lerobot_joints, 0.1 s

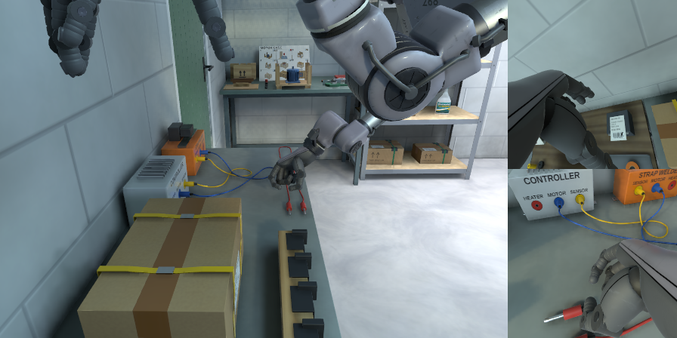R joints -47 13 109 -18 -25 96, 232 -334 39, 38 43 -82, 56 -81 -17, 10, tips 16 29 108, 22 64 109, 5 44 74, -11 40 66, -27 38 59. L joints 51 -20 97 -21 -110 -2, 603 156 474, 0 0 -100, -100 0 0, 96, tips 15 12 123, 26 -105 124, 5 -106 125, -16 -106 122, -40 -102 103. Torso joints 583. Base. Camera 640 465 498, -34 -85 -40, -93 38 -2
{"right_j1.pos": -47.4, "right_j2.pos": 13.4, "right_j3.pos": 109.3, "right_j4.pos": -17.7, "right_j5.pos": -24.7, "right_j6.pos": 96.3, "right_grip.pos": 10, "right_thumb_x.pos": 15.6, "right_thumb_y.pos": 28.9, "right_thumb_z.pos": 108.4, "right_index_x.pos": 22.4, "right_index_y.pos": 63.7, "right_index_z.pos": 109.5, "right_middle_x.pos": 5.0, "right_middle_y.pos": 43.6, "right_middle_z.pos": 74.5, "right_ring_x.pos": -11.3, "right_ring_y.pos": 39.7, "right_ring_z.pos": 66.2, "right_little_x.pos": -27.1, "right_little_y.pos": 37.9, "right_little_z.pos": 59.4, "left_j1.pos": 51.0, "left_j2.pos": -19.9, "left_j3.pos": 96.9, "left_j4.pos": -20.5, "left_j5.pos": -110.5, "left_j6.pos": -2.5, "left_grip.pos": 100, "left_thumb_x.pos": 15.0, "left_thumb_y.pos": 12.0, "left_thumb_z.pos": 123.1, "left_index_x.pos": 25.9, "left_index_y.pos": -105.4, "left_index_z.pos": 124.4, "left_middle_x.pos": 5.0, "left_middle_y.pos": -106.2, "left_middle_z.pos": 125.3, "left_ring_x.pos": -16.1, "left_ring_y.pos": -106.4, "left_ring_z.pos": 121.7, "left_little_x.pos": -39.7, "left_little_y.pos": -102.0, "left_little_z.pos": 103.2, "t1.pos": 583.0, "forward.pos": 0.0, "left.pos": 0.0, "turn_left.pos": 0.0}

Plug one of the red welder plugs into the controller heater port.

{"right_j1.pos": -51.0, "right_j2.pos": 15.0, "right_j3.pos": 108.5, "right_j4.pos": -13.6, "right_j5.pos": -17.2, "right_j6.pos": 87.7, "right_grip.pos": 11, "right_thumb_x.pos": 15.5, "right_thumb_y.pos": 28.5, "right_thumb_z.pos": 108.1, "right_index_x.pos": 22.4, "right_index_y.pos": 64.1, "right_index_z.pos": 109.3, "right_middle_x.pos": 5.0, "right_middle_y.pos": 43.6, "right_middle_z.pos": 74.6, "right_ring_x.pos": -11.5, "right_ring_y.pos": 39.7, "right_ring_z.pos": 66.3, "right_little_x.pos": -27.4, "right_little_y.pos": 37.8, "right_little_z.pos": 59.5, "left_j1.pos": 51.0, "left_j2.pos": -19.9, "left_j3.pos": 96.8, "left_j4.pos": -20.6, "left_j5.pos": -110.4, "left_j6.pos": -2.5, "left_grip.pos": 100, "left_thumb_x.pos": 15.0, "left_thumb_y.pos": 11.9, "left_thumb_z.pos": 123.1, "left_index_x.pos": 25.9, "left_index_y.pos": -105.4, "left_index_z.pos": 124.4, "left_middle_x.pos": 5.0, "left_middle_y.pos": -106.2, "left_middle_z.pos": 125.3, "left_ring_x.pos": -16.1, "left_ring_y.pos": -106.4, "left_ring_z.pos": 121.7, "left_little_x.pos": -39.7, "left_little_y.pos": -102.0, "left_little_z.pos": 103.2, "t1.pos": 583.0, "forward.pos": 0.0, "left.pos": 0.0, "turn_left.pos": 0.0}
